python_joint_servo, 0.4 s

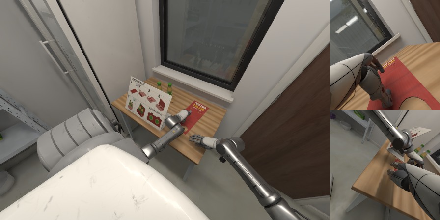R joints 40 14 -65 83 60 -54 -31, 520 104 40, 0 0 -100, -4 100 0, 40, tips 30 104 101, 29 155 105, 5 165 110, -19 157 105. L joints 6 9 -1 76 -3 -15 13, 669 351 27, 50 2 -87, -87 -4 -50, 35, tips 14 -15 125, 16 -86 126, 7 -47 80, -10 -43 71. Torso joints 901. Base. Head 45 48. Camera 112 57 798, 47 47 -74, 71 -71 0
right.servo_j([0.695, 0.252, -1.127, 1.456, 1.042, -0.936, -0.537])
right.gripper.move(0.040)
right.move_thumb(0.030, 0.104, 0.101)
right.move_index(0.029, 0.155, 0.105)
right.move_middle(0.005, 0.165, 0.110)
right.move_ring(-0.019, 0.157, 0.105)
left.servo_j([0.107, 0.151, -0.020, 1.329, -0.049, -0.265, 0.226])
left.gripper.move(0.035)
left.move_thumb(0.014, -0.015, 0.125)
left.move_index(0.016, -0.086, 0.126)
left.move_middle(0.007, -0.047, 0.080)
left.move_ring(-0.010, -0.043, 0.071)
torso.move(0.901)
base.move(0.000, 0.000, 0.000)
head.move(0.784, 0.834)

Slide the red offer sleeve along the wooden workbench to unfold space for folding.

right.move_index(0.029, 0.156, 0.104)
right.move_ring(-0.019, 0.156, 0.105)
left.servo_j([0.053, 0.136, -0.023, 1.376, -0.064, -0.260, 0.223])
left.gripper.move(0.034)
left.move_thumb(0.013, -0.015, 0.125)
left.move_index(0.016, -0.085, 0.127)
